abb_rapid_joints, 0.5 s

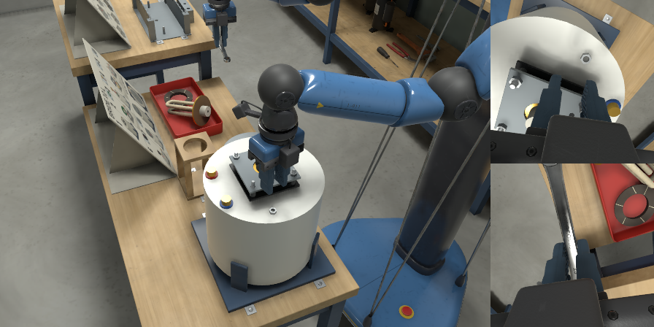R joints 63 25 66 0 -91 -136, 309 -663 930, -1 0 -100, 95 -30 0, 13. L joints -23 29 75 0 -105 118, 565 11 1024, 0 0 -100, 100 9 0, 26. Torso joints 836. Base. Camera 955 526 1691, -38 -61 -69, -85 52 1
T_ROB_R: MoveAbsJ [62.8,24.6,66.3,-0.3,-91.0,-135.5], vmax, fine, tool0;
T_ROB_R: g_MoveTo 13.2;
T_ROB_L: MoveAbsJ [-22.8,29.5,75.4,0.2,-105.0,118.3], vmax, fine, tool0;
T_ROB_L: g_MoveTo 25.9;
Set_torso [835.9];
Set_base [0.0,0.0,0.0];

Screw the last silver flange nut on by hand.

T_ROB_R: g_MoveTo 0.1;
T_ROB_L: MoveAbsJ [-20.4,30.0,71.2,-0.2,-101.4,159.4], vmax, fine, tool0;
